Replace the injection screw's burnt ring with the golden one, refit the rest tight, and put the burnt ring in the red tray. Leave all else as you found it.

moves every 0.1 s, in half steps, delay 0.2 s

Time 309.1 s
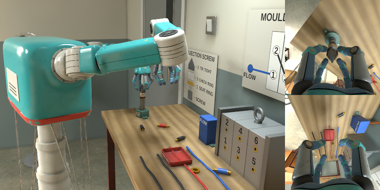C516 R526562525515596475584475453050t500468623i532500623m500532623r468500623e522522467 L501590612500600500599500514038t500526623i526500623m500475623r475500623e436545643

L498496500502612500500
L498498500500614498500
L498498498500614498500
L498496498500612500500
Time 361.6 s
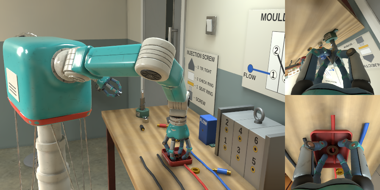C516 R533624493500600500587500451041t500473623i527500623m500527623r472500623e508526439 L468600623579558480505526596015t500514620i514500620m500486621r486500621e364581669

R507428485t500495501i505500501m500504500r496500501 Li481506488m502518489r519506488
R520432468 Li481506488m502518489r519506488
R530448448t500496500i504500500m500504500r497500500 Li481506488m502518489r519506488
R543472429 Li481506488m502518489r519506488
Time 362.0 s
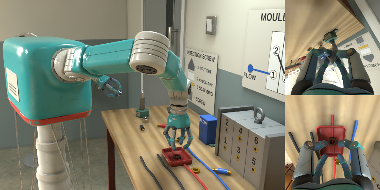C516 R534610490500600500587500451045t500470623i529500623m500529623r471500623e502520434 L468600623579557480505526596015t500514620i514500620m500486621r486500621e364581669

R547498424 Li481506488m502518489r519506488
R539524433 Li481506488m502518489r519506488
R529538452 Li481506488m502518489r519506488
R514538475 Li481506488m502518489r519506488
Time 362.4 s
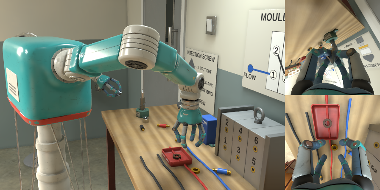C516 R543606476500600500587500450050t500468623i532500623m500532623r469500623e498519431 L468600623579557480505526596015t500514620i514500620m500486621r486500621e364581669

R505528492 Li481506488m502518489r519506488
R500512498 Li481506488m502518489r519506489
Li481506488m502518489r519506489
R498498500 Li481506488m502518489r519506488
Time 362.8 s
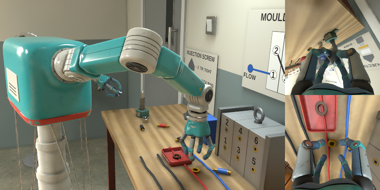C516 R546614471500600500587500451050t500468623i532500623m500532623r469500623e500521432 L468600623579558480505526596015t500514620i514500620m500486621r486500621e364581669

Li481506488m502518489r519506488
R500504496i499500500m500498500r501500500 Li481506488m502518489r519506488
R499518490t500506499i492500498m500491498r508500498 Li481506488m502518489r519506488
R499534486t500502500i499500500m500499500r501500500 Li481506488m502518489r519506488
